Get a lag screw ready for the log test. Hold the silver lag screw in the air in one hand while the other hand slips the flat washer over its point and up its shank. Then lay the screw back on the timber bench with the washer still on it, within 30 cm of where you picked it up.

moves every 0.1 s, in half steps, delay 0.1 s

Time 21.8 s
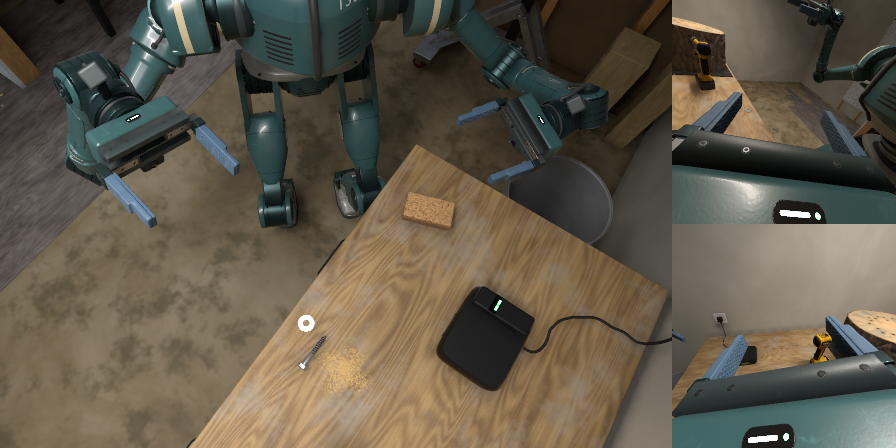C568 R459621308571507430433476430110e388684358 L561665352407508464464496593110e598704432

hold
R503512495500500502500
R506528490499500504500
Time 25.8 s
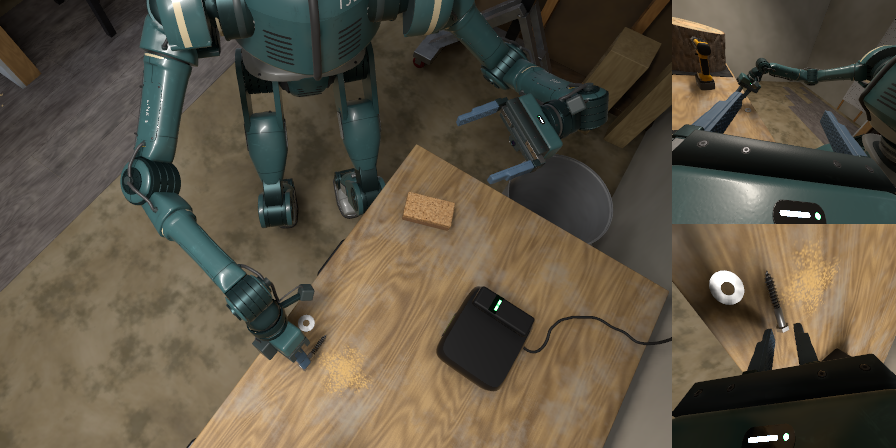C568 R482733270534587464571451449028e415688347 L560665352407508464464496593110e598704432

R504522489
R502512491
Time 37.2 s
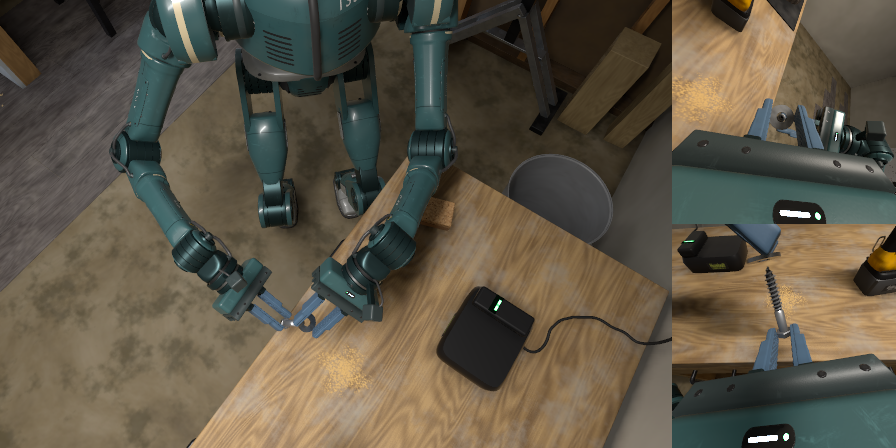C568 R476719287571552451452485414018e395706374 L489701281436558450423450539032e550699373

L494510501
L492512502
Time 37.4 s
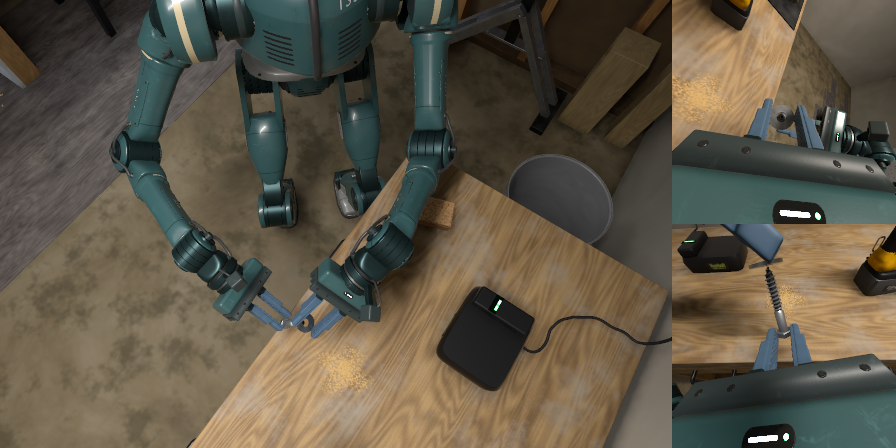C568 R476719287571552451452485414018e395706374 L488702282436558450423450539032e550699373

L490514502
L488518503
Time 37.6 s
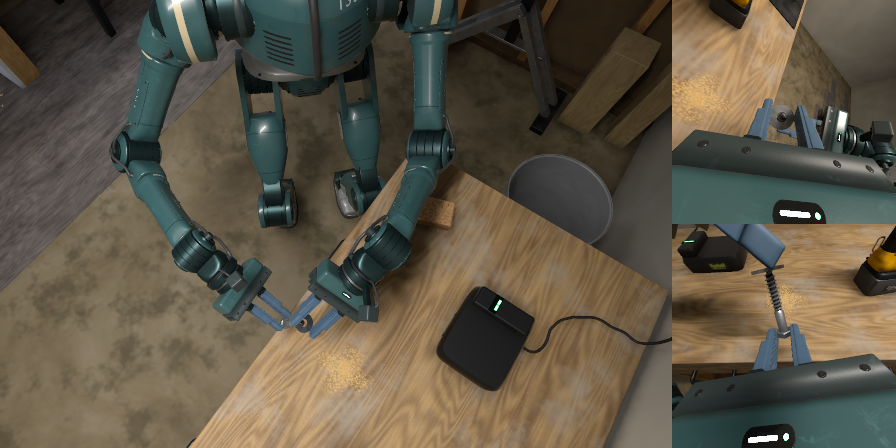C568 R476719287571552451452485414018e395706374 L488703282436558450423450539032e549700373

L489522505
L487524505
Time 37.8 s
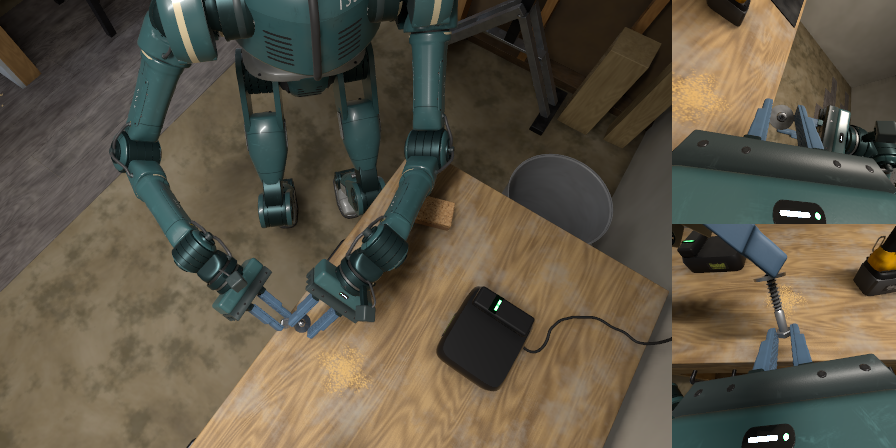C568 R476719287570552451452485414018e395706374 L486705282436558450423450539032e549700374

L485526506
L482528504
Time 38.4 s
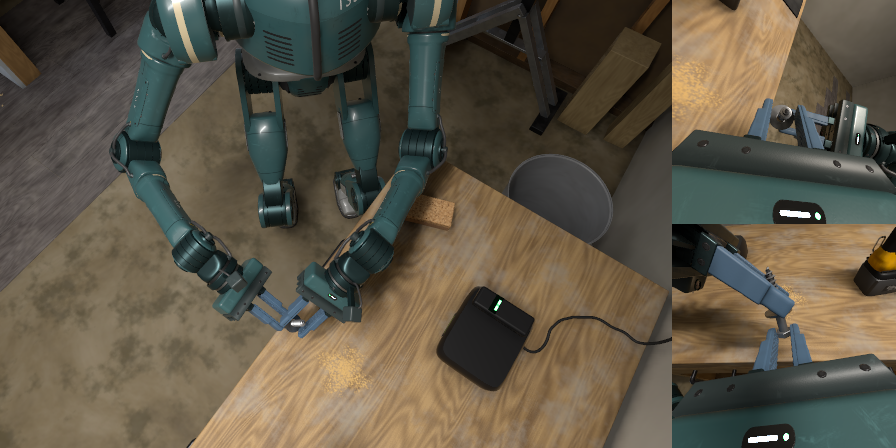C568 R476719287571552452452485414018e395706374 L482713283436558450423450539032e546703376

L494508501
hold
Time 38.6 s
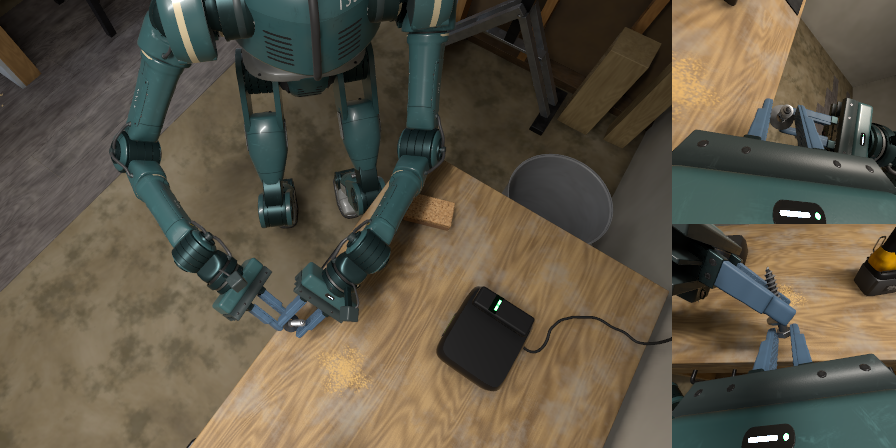C568 R476719288571552452452485414018e395706374 L481715284436558450423450539032e546704377

hold
hold
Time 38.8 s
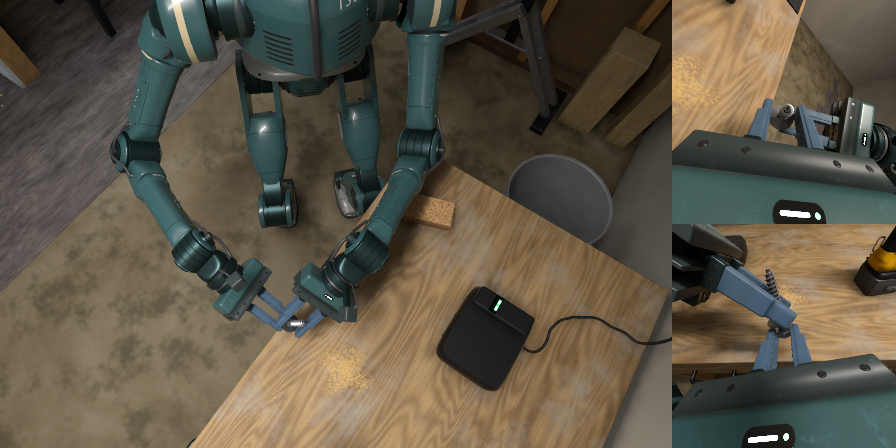C568 R476719287571552451452485414018e395706374 L480715284436558450423450539032e546704377

L500500500500500500518
hold
hold
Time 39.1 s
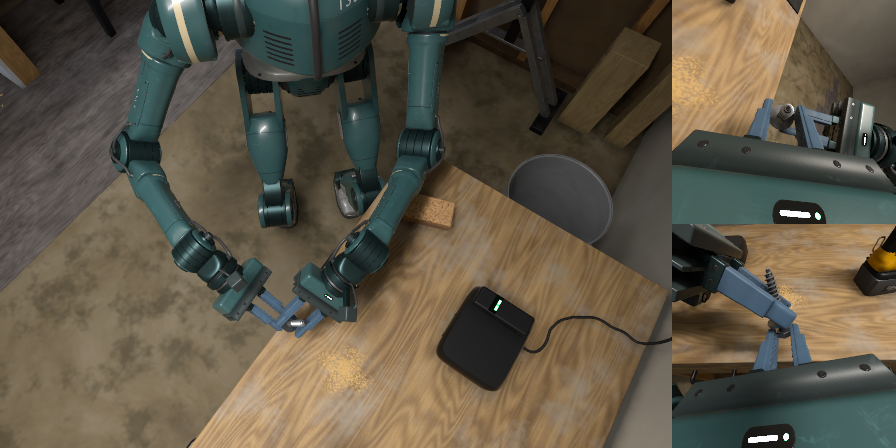C568 R476719287571552451452485414018e395706374 L480715284436558450423450539032e546704377

hold
hold
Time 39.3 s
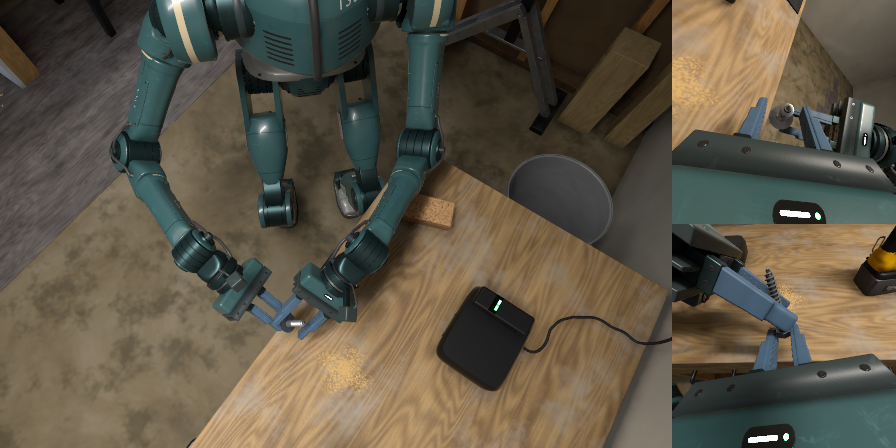C568 R476719287571552451452485414018e395706374 L480715284436558450423450539050e546704377

hold
L505496505
L515486513
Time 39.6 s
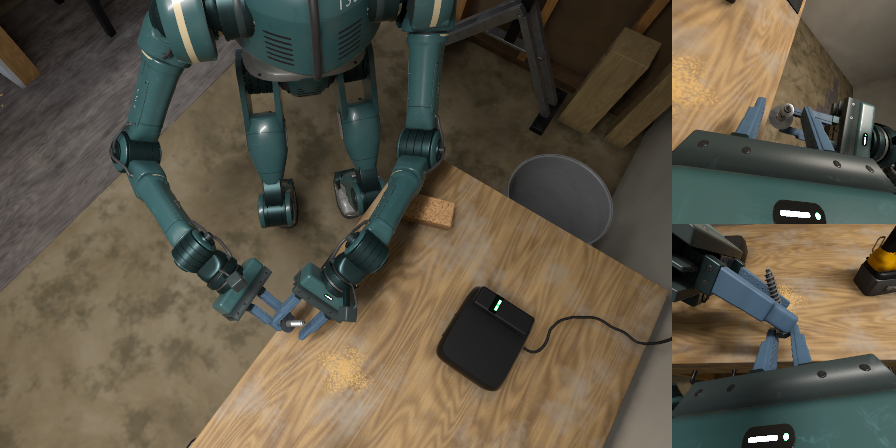C568 R476719287571552451452485414018e395706374 L480715284436558450423450539050e546704377

L531472528
L547458540
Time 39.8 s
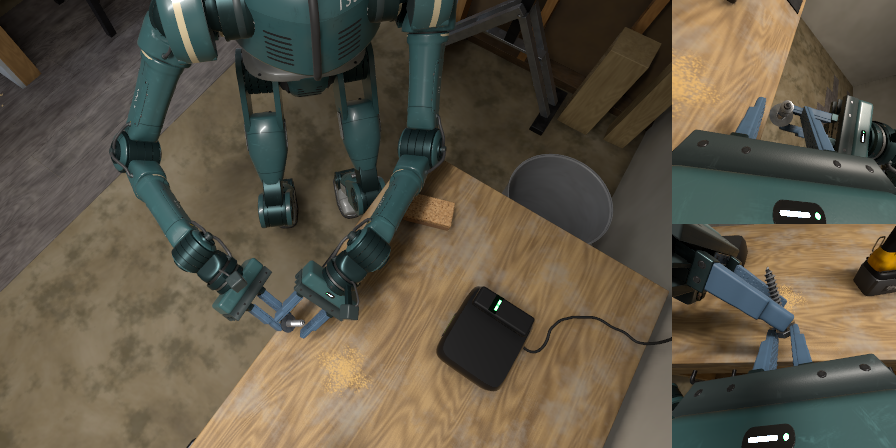C568 R476719287571552451452485414018e395706374 L482713286436558450423450539050e549705379

R502498500499500502500 L555450551
R503496495495498505500 L557450558e544516529
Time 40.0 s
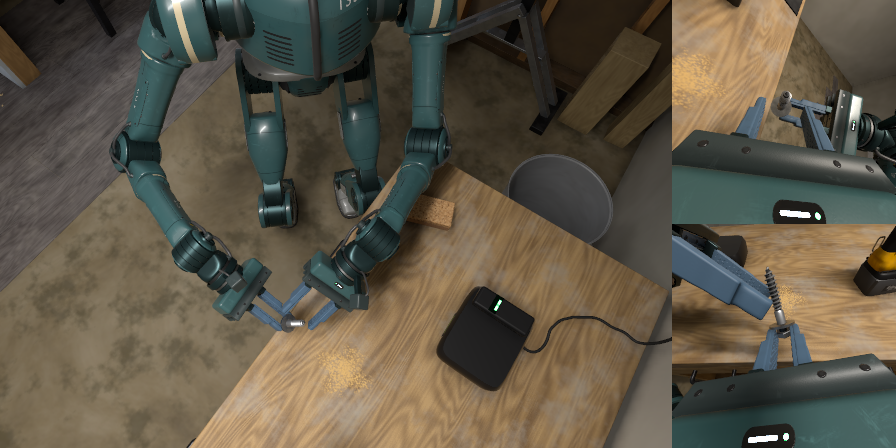C568 R476719287571552451452485414018e395706374 L486710289436558449423450539050e551706380

R505494488491494512500 L556452563
R508492482486488520500 L553454566
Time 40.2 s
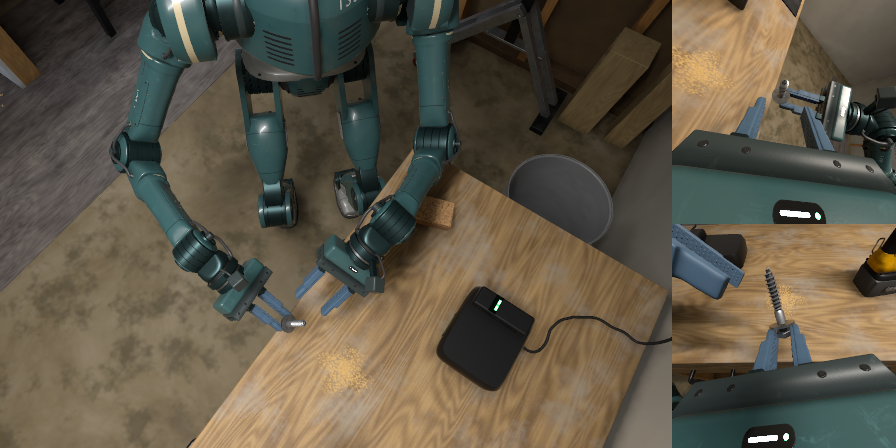C568 R476719287570553451453481414018e396706373 L494703297436558449423450539050e558708384

R511492477484486526500 L547458569
R509494477482484527500 L543460570
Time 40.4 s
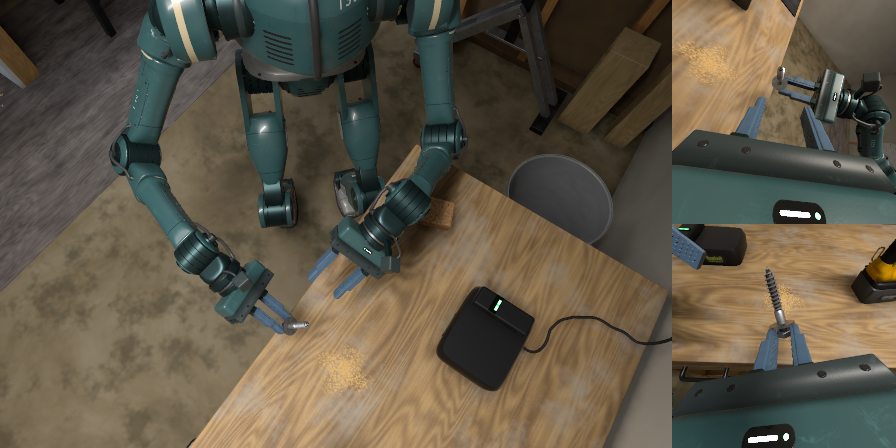C568 R477718285568555451458475413018e396705371 L498699302436558449423450539050e561709386

R508496480482484527500 L533470562
R506496482482484527500 L523480544
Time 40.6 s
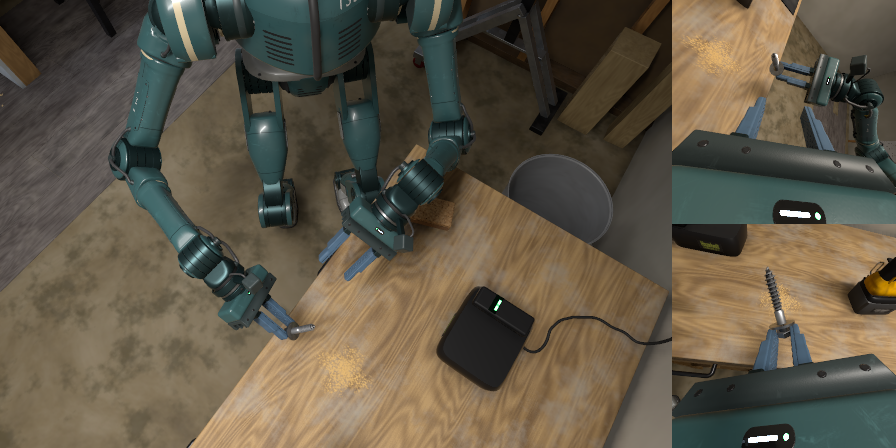C568 R478718283565558451466466413018e398702367 L503695309436558449423450539050e565710389

R508498484484482528500 L510490526
R507500486484482528500
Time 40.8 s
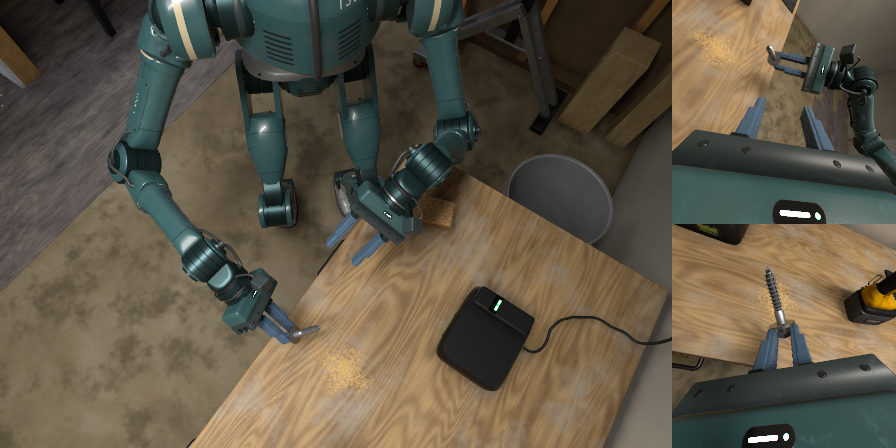C568 R478717281562562451475457413018e399700364 L505693314436558449423450539050e568710391

R507500486484482526500
R505500486484480526500
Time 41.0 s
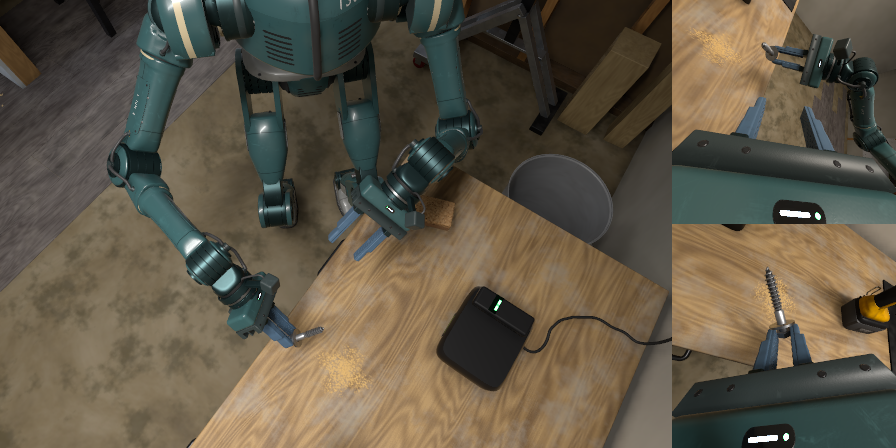C568 R479718279557566452488448415018e401697360 L506692316436558449423450539050e569710392

R505500486486480526500 L500500500
R505502486486480528500
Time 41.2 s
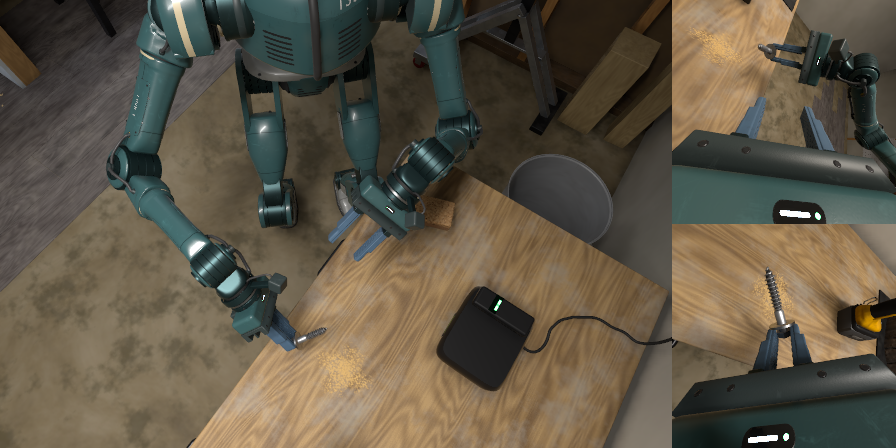C568 R480718277554569452500443418018e402695357 L506692316436558449423450539050e569710392

R505504488488480527500
R505504488488480527500
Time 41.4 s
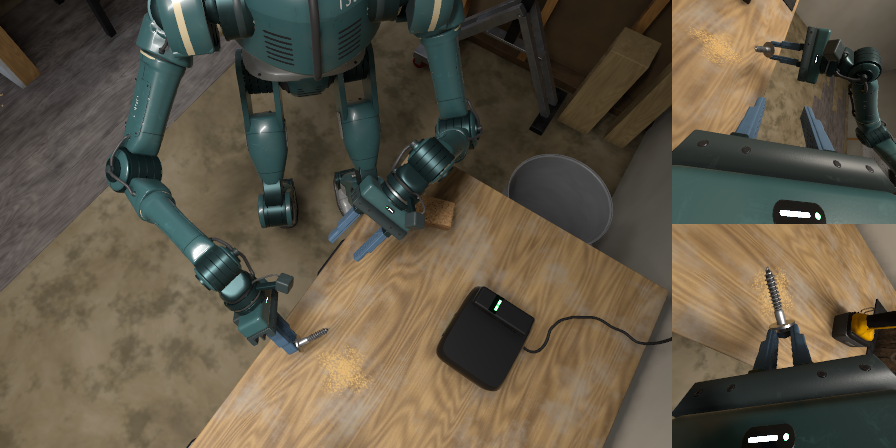C568 R480718276551571452509440420018e403694356 L506692316436558450423450539050e569710392

R504504489488478526500
R504506489488478526500
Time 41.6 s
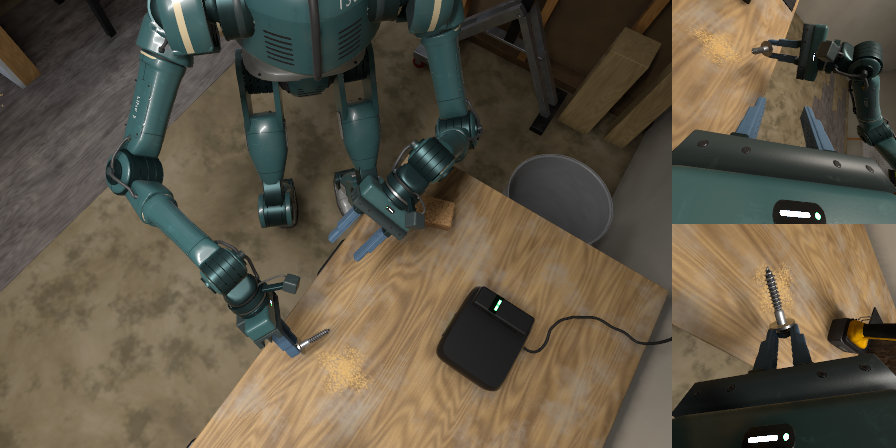C568 R480718275547574453521439424018e404692354 L506692316436558450423450539050e569710392

R504508489489478525500
R505510488490476527500
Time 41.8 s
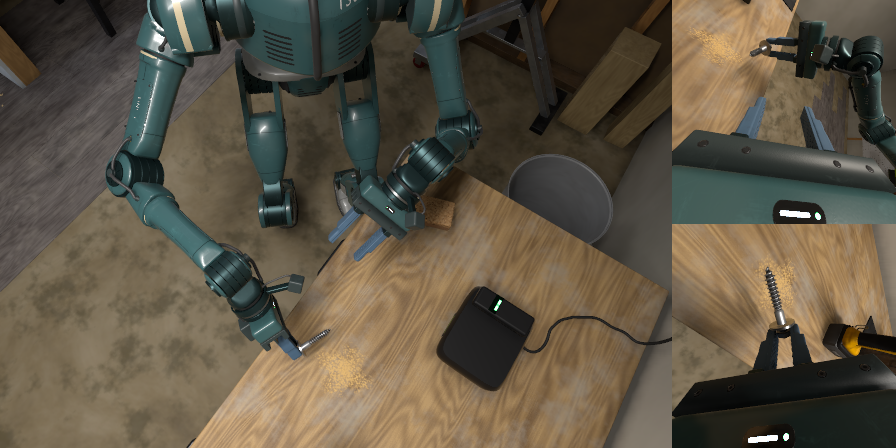C568 R481719273544577453533438429018e406690352 L506692316436558449423450539050e569710392

R504512489490476527500
R504514491492476527500
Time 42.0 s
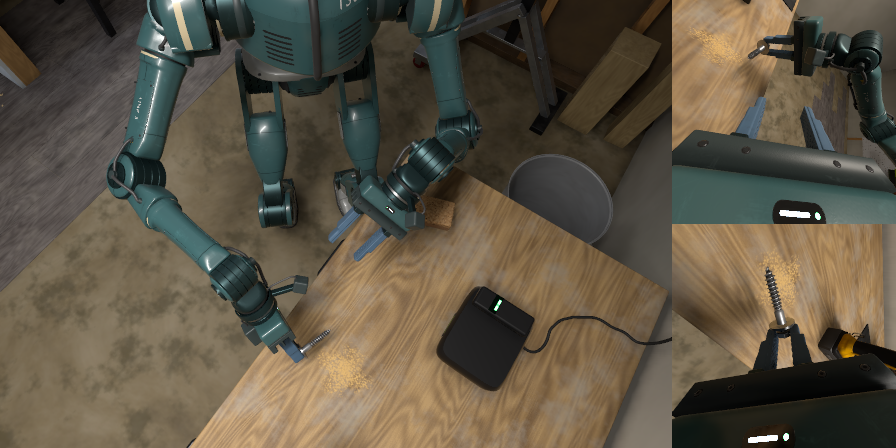C568 R481720272540579454545439434018e407688350 L506692316436558449423450539050e569710392

R504516491492476527500
R502520491492476527500
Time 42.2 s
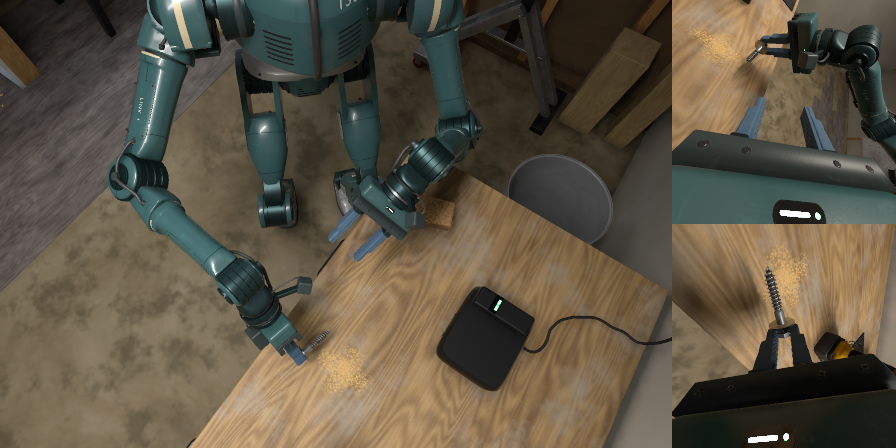C568 R482722271535582455559444442018e411685347 L506692316436558449423450539050e569710392

R503528493495478522500
R503536493497486515500
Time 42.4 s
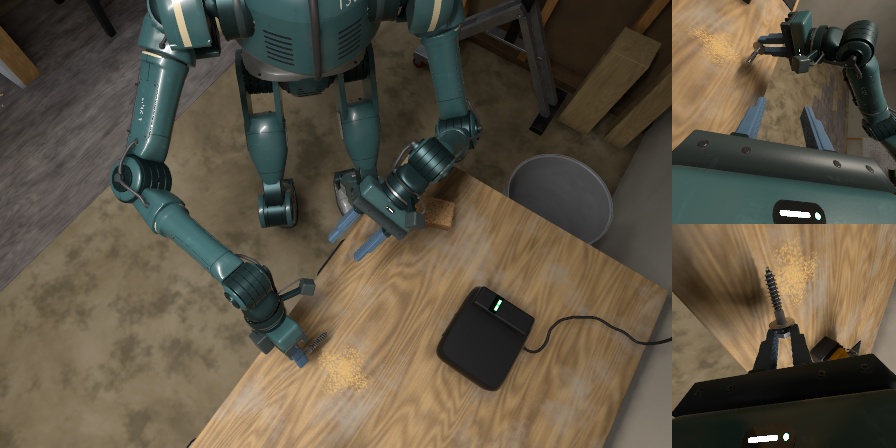C568 R482724270532584456567447448018e412685346 L506692316436558449423450539050e569710392

R503540493498492509500e519514502
R503534497
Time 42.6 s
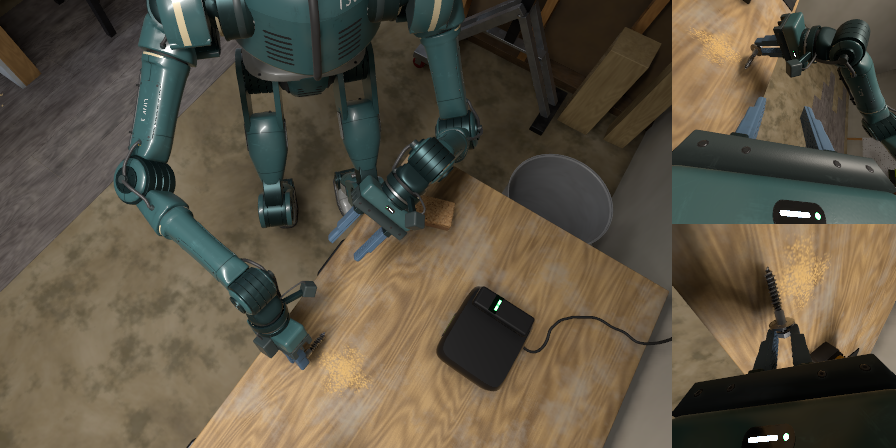C568 R482728269529585457573451452018e414685346 L506692316436558449423450539050e569710392

R500524500
R500514500
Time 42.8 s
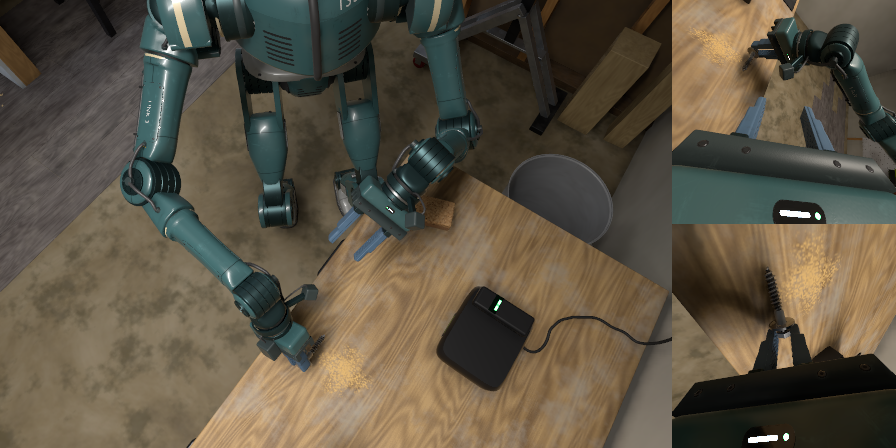C568 R482732269528586457574452454018e415687346 L506692316436558450423450539050e569710392

R500508500
R502506500
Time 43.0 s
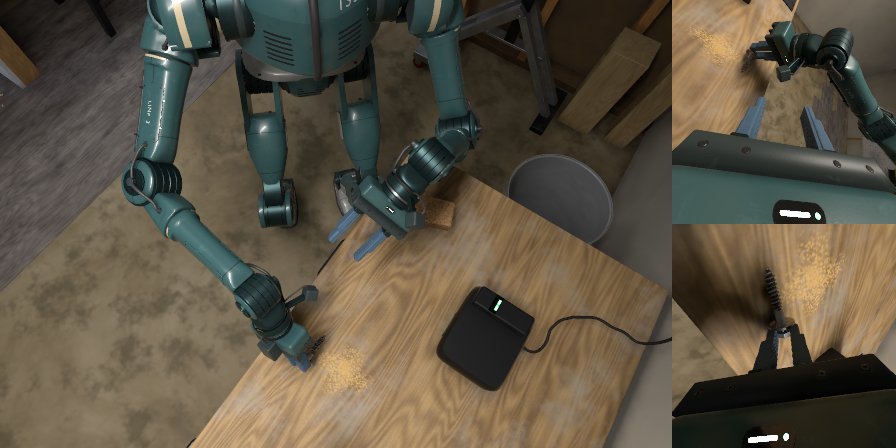C568 R482733268529585457574452454018e415687346 L506692316436558449423450539050e569710392

hold
hold
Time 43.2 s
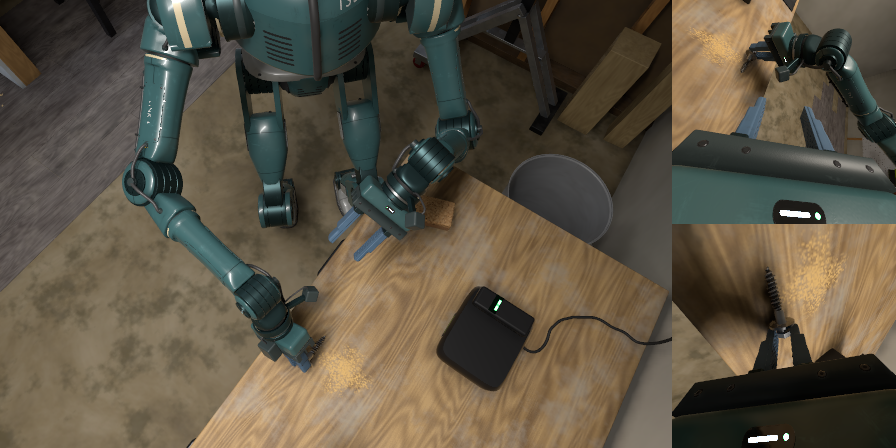C568 R482734268529585457574452454018e416687346 L506692316436558449423450539050e569710392

hold
R498500500500500500522
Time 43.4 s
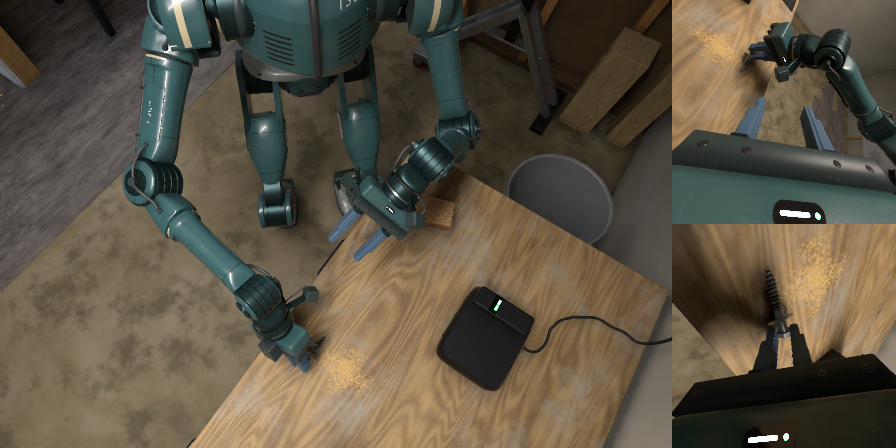C568 R482734268529585457574452454018e416687347 L506692316436558449423450539050e569710392

hold
hold
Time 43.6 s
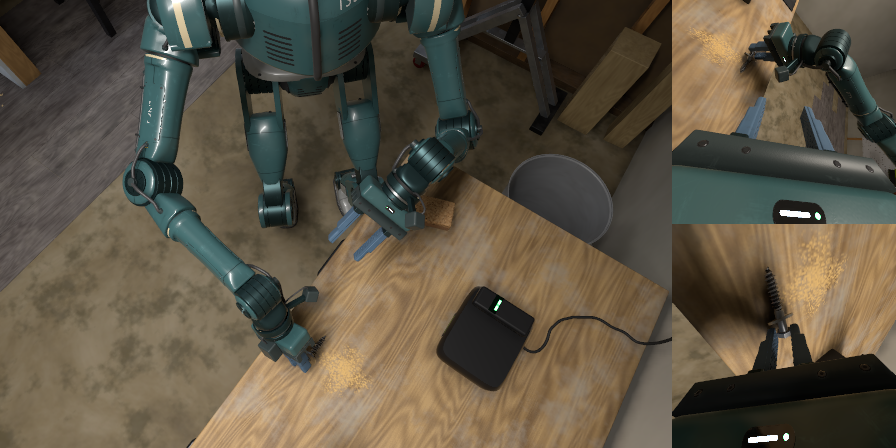C568 R482734268529585457574452454023e416687347 L506692316436558450423450539050e569710392

hold
hold
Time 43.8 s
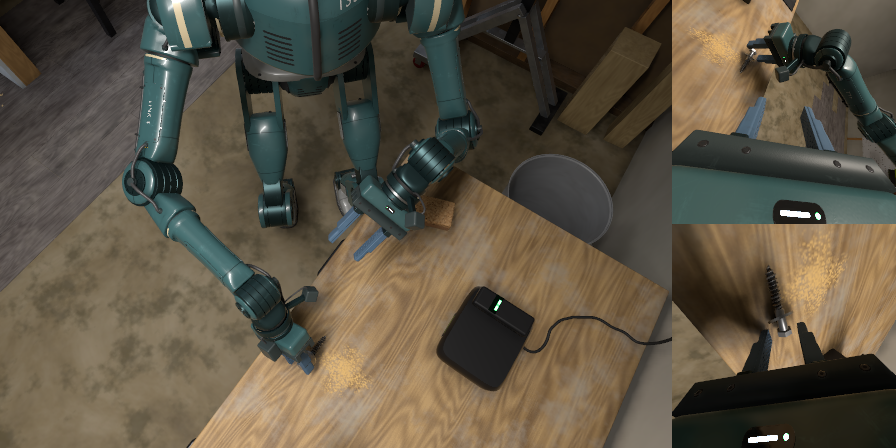C568 R482734268529585457574452454040e416687347 L506692316436558450423450539050e569710392

hold
R500494502
R497484507
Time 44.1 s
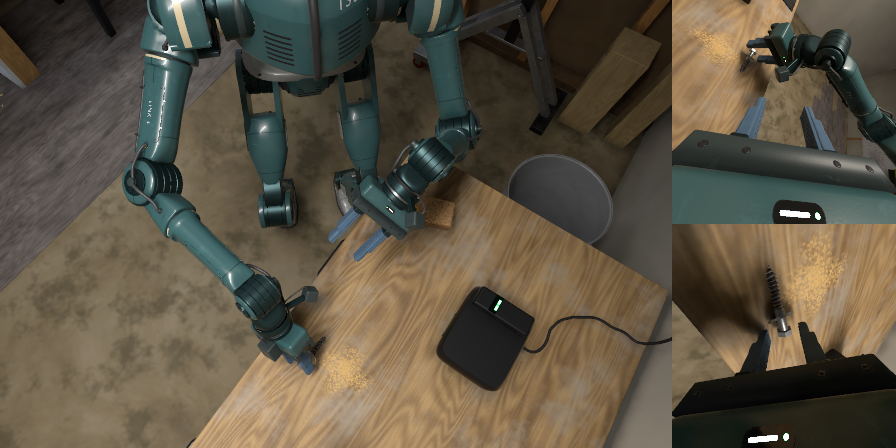C568 R482734268529585457574452454040e416687347 L506692316436558450423450539050e569710392

R491462514
R483438525
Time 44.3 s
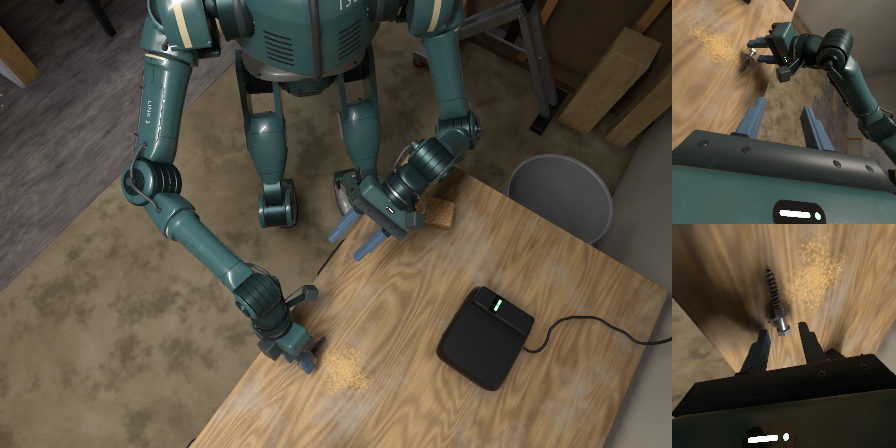C568 R482733269529585457574452454040e415687347 L506692316436558450423450539050e569710392

R480422536
R478418544
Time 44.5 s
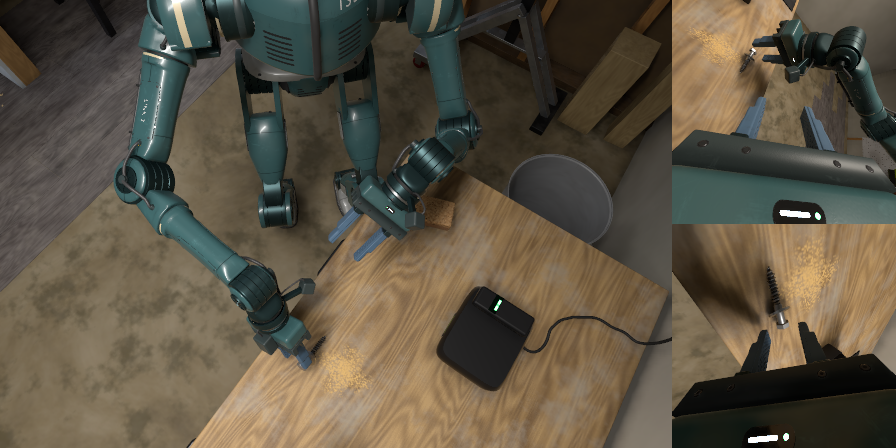C568 R480727272529585457574452454040e411685347 L506692316436558450423450539050e569710392

R477422551
R478428556500500500500
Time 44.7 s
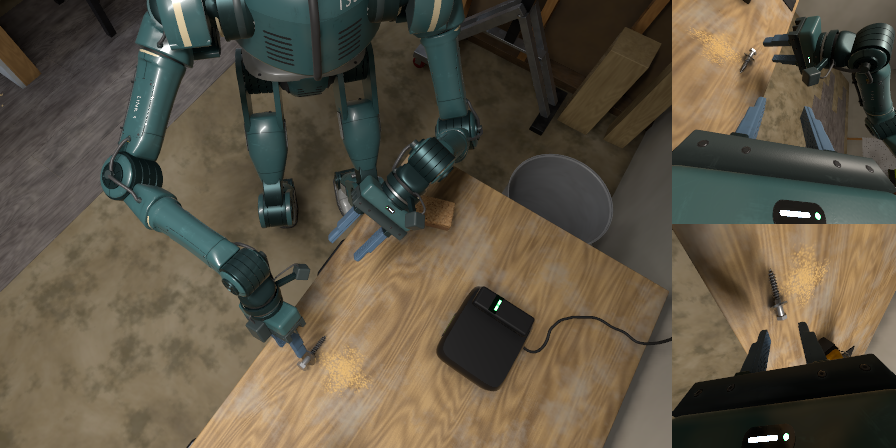C568 R478718276529585457574451454040e406683347 L506692316436558450423450539050e569710392

R481444550
R488462536
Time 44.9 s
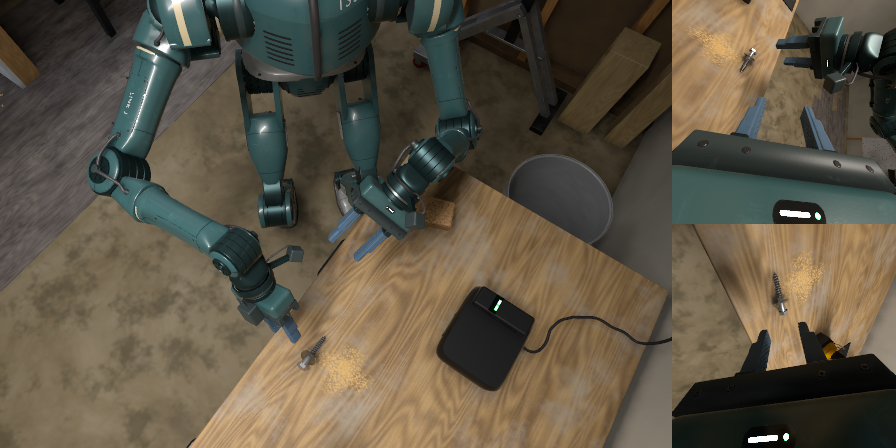C568 R476709284529585456574451454040e400680348 L506692316436558450423450539050e569710392

R494480520
R498492509
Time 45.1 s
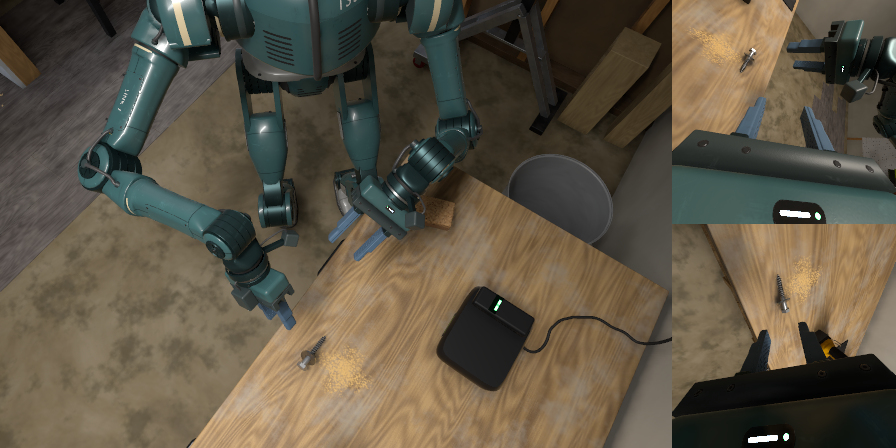C568 R475706287529585456574451454040e399679349 L506692316436558450423450539050e569710392

hold
hold
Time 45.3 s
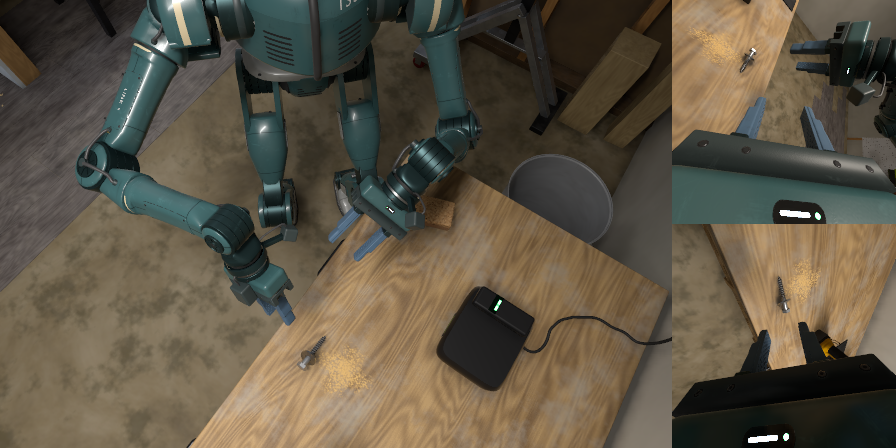C568 R475705288529585457574452454040e398679349 L506692316436558450423450539050e569710392

hold
hold
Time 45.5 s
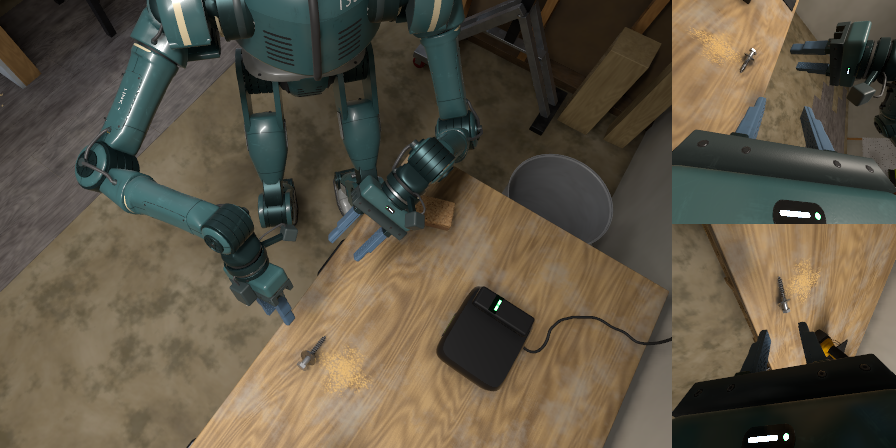C568 R474705288529585457574452454040e398679349 L506692316436558450423450539050e569710392

hold
hold
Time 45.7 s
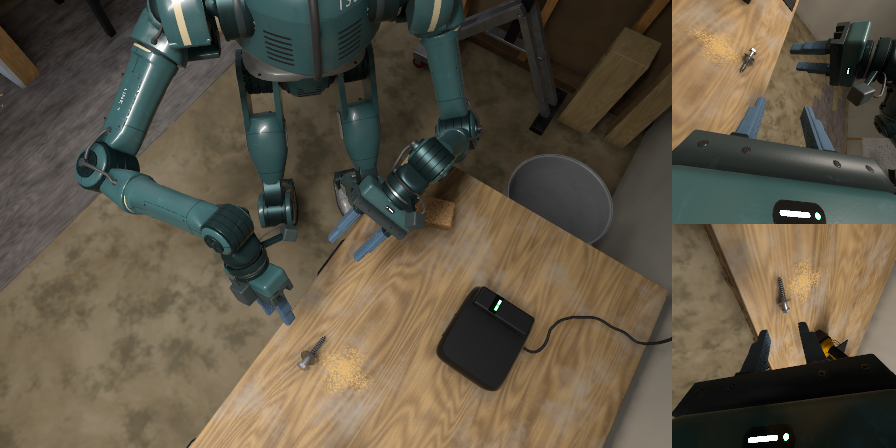C568 R474705288529585457574452454040e398679349 L506692316436558450423450539050e569710392

hold
hold
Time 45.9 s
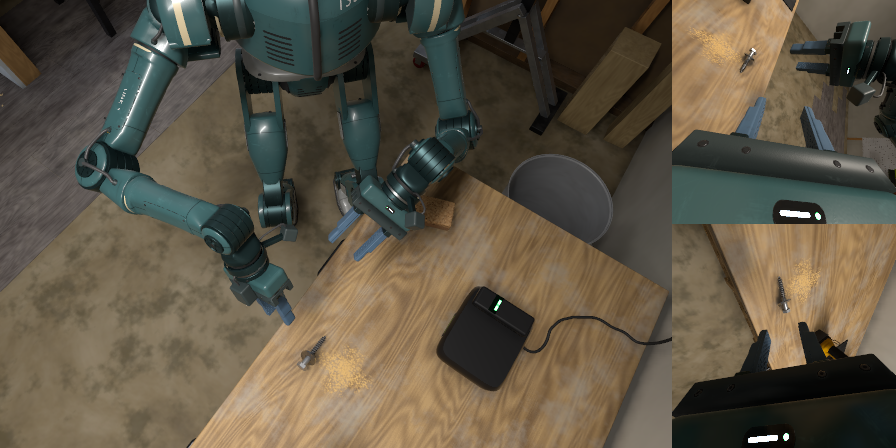C568 R475705288529585457574452454040e398679349 L506692316436558450423450539050e569710392

hold
hold
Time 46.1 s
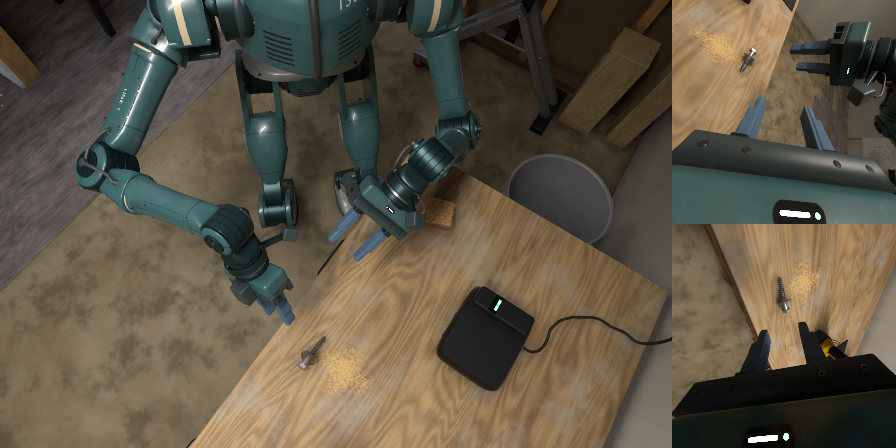C568 R475705288529585457574452454040e398679349 L506692316436558450423450539050e569710392

done
